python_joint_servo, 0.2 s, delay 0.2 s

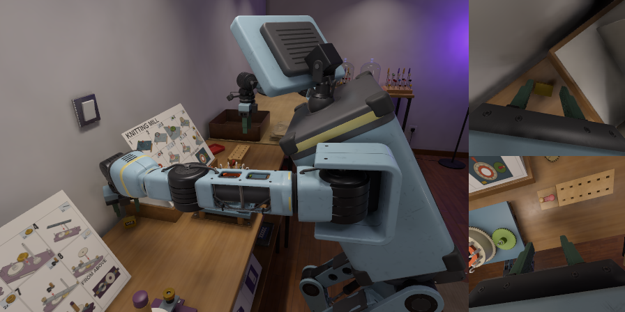R joints 153 70 -109 113 -76 96 41, 443 -373 216, 2 0 -100, 1 -100 0, 52. L joints 116 7 -92 29 -81 69 -28, 740 123 60, 19 -24 -95, -75 -66 1, 53. Torso joints 362. Base. Camera 120 774 620, 29 -86 -41, -95 -31 -4
right.servo_j([2.669, 1.227, -1.900, 1.975, -1.326, 1.676, 0.720])
right.gripper.move(0.052)
left.servo_j([2.020, 0.119, -1.598, 0.511, -1.421, 1.211, -0.491])
left.gripper.move(0.053)
torso.move(0.362)
base.move(0.000, 0.000, 0.000)

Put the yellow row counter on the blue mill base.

left.servo_j([1.990, 0.158, -1.603, 0.565, -1.431, 1.169, -0.481])
